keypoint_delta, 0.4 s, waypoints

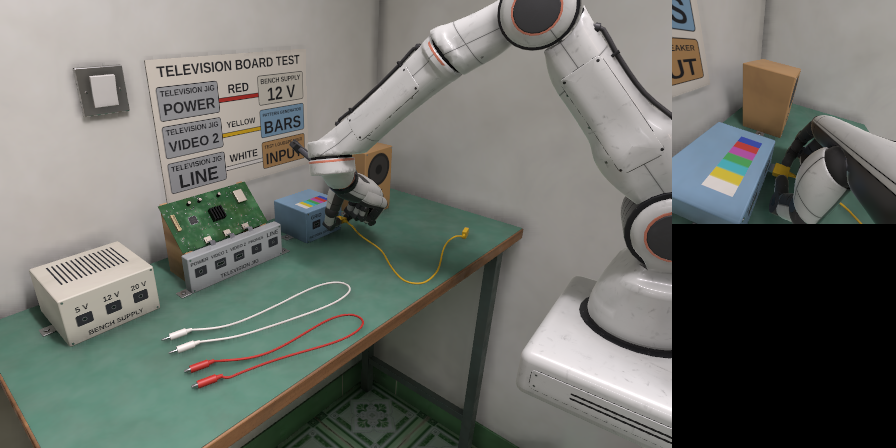R 15 475 1049, -23 92 31, 73 -5 68, 5, tips 25 47 154, 25 83 157, 9 64 88, -14 61 79, -31 59 72. Base. Camera 508, 0 41 91, 100 0 0

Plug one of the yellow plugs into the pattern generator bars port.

R537509476502505478491507474t500507498i501494497m500500500r500500500l500500500
